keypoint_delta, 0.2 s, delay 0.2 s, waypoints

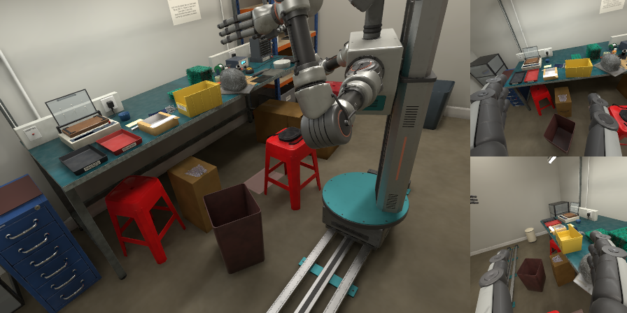R 163 230 1637, -85 14 -52, -51 9 86, 126, tips 0 -75 145, 23 74 147, 0 74 147, -23 74 147. L 0 125 925, -74 32 59, 67 25 70, 126, tips 0 76 145, 23 -74 147, 0 -74 147, -23 -74 147. Base. Camera 1318, -8 53 84, 99 15 0

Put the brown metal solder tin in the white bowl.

R500500500500500500501500500 B495486571
